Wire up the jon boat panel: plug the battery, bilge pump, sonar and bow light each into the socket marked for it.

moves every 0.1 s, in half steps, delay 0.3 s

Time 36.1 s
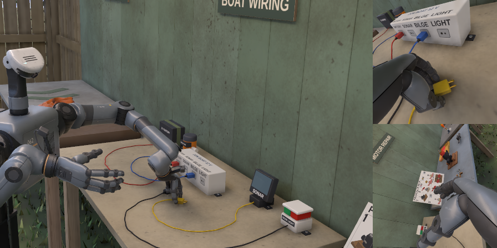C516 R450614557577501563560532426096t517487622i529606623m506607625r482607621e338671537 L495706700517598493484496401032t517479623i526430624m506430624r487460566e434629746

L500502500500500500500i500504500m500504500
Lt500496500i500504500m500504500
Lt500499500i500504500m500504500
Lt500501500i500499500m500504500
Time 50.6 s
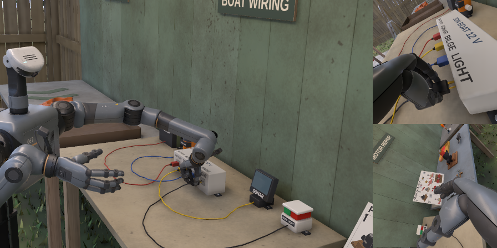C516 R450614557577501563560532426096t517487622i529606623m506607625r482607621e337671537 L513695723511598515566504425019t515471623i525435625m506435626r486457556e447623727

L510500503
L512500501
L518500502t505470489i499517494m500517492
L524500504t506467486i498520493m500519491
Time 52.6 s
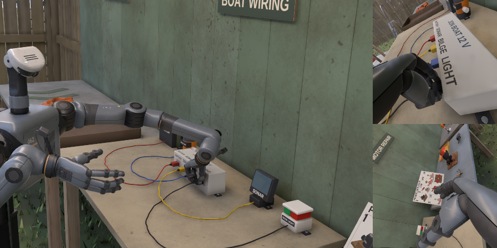C516 R450614557578501563559532426096t517487622i529606623m506607625r482607621e337671537 L517695725511598515566504425018t515468623i525433625m506434626r486457556e449624724

Lt506463482i498523492
Lt505471488i499517494m500517492
L498500504t502489497i500506499m500506498
L500500504t500501500i500499500m500499500
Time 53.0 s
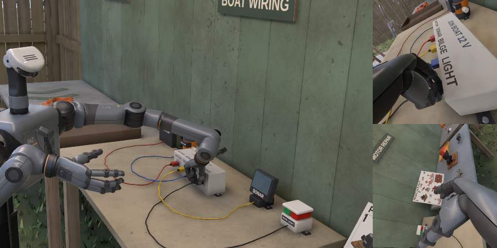C516 R450615557578501563559532426096t517487622i529606623m506607625r482607621e337671537 L517695725511598515566504425018t514469623i525434625m506434626r486457556e449623724

Li500498500m500498500
L500498502t500501500i500498500m500497500
R500498500 L498490500t500501500i500497500m500496500
L492478497t501504500i500495500m500494500r500501502
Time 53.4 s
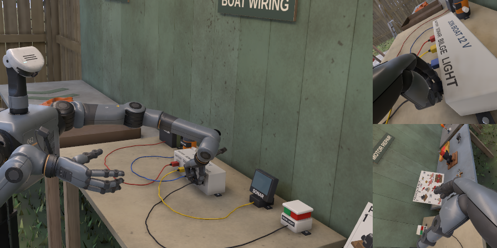C516 R450614557577501563560532426096t517487622i529606623m506607625r482607621e337671537 L517695725511598515566504425021t514472623i525433626m506434626r486457556e449624724

R498500500 L483462492503506494500t502510500i501491499m500491499r500501505
L473448485505512486500t503516500i501488499m500488499r500500506
L460436480508516481500t502517500i501485499m500486499r500501505
L450430475508518477500t501516500i501486500m500486499r500501505
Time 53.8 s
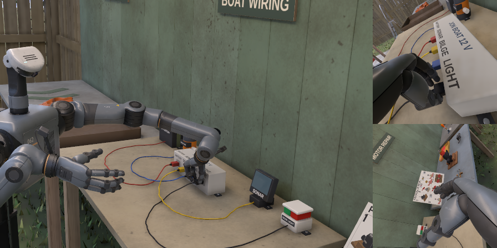C516 R451614557577501563560532426096t517487622i529606623m506607625r482607621e337671537 L516692725511598515566504425029t515475623i526429626m506429626r487458557e447620728

L441432470508520477500t500510500r500501504
L437438465510520477500t500505500r500501503
L439446466510520477500
L443458470510520479500r500500501
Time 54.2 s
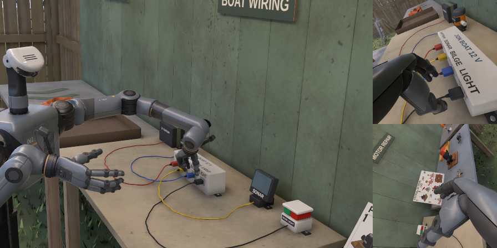C516 R450614557577501563560532427096t517487622i529606623m506607625r482607621e337671537 L507678721529594518556499417065t517494623i527412625m506413625r487459564e438610741

L454470475508516483500
L466480480505512488500
L483490490503506494500
hold
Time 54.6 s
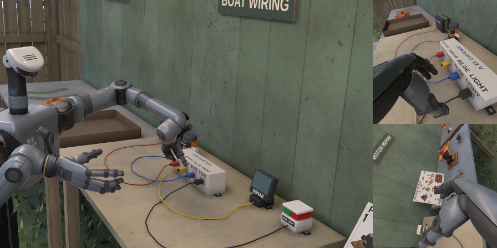C516 R450614557577501563560532427096t517487622i529606623m506607625r482607621e337671537 L495668714547586519542497409070t517497623i528410625m506410624r487460566e431604748

hold
hold
hold
hold
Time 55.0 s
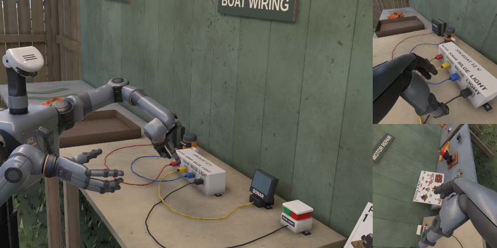C516 R450614557577501563560532426096t517487622i529606623m506607625r482607621e337671537 L492665712551584518538497408070t517497623i528410625m506410624r487460567e430603748

hold
hold
hold
hold
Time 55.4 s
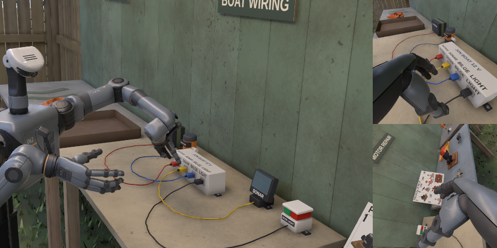C516 R450614557577501563560532426096t517487622i529606623m506607625r482607621e337671537 L492666712551584518538497408070t517497623i528410625m506410624r487460567e430603748

hold
hold
hold
hold
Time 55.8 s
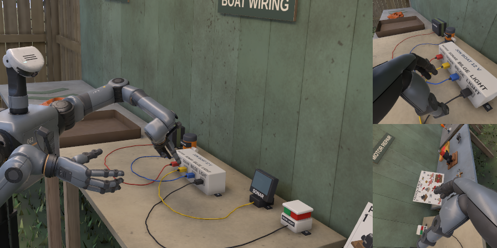C516 R450614557577501563560532426096t517487622i529606623m506607625r482607621e337671537 L492666712551584518538497408070t517497623i528410625m506410624r487460567e430603748

done
